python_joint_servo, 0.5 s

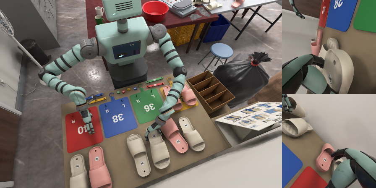R joints 15 76 -10 128 60 -73 72, 478 -342 925, 20 -1 -98, 98 -1 20, 81, tips 12 -18 99, 18 97 100, 3 98 101. L joints 71 27 -56 66 85 -49 -44, 653 -1 859, 53 0 -85, -2 100 -1, 81, tips 13 9 104, 18 -83 105, 4 -85 106. Torso joints 222. Base. Camera 804 -139 1715, -48 16 -86, 32 95 0
right.servo_j([0.259, 1.333, -0.173, 2.236, 1.049, -1.269, 1.264])
right.gripper.move(0.081)
right.move_thumb(0.012, -0.018, 0.099)
right.move_index(0.018, 0.097, 0.100)
right.move_middle(0.003, 0.098, 0.101)
left.servo_j([1.236, 0.474, -0.975, 1.145, 1.484, -0.850, -0.762])
left.gripper.move(0.081)
left.move_thumb(0.013, 0.009, 0.104)
left.move_index(0.018, -0.083, 0.105)
left.move_middle(0.004, -0.085, 0.106)
torso.move(0.222)
base.move(0.000, 0.000, 0.000)

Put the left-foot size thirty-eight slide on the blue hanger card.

right.move_thumb(0.012, -0.019, 0.099)
left.servo_j([1.253, 0.577, -1.019, 1.578, 1.267, -1.008, -0.236])
left.gripper.move(0.066)
left.move_thumb(0.015, -0.037, 0.103)
left.move_index(0.017, -0.049, 0.103)
left.move_middle(0.004, -0.068, 0.105)
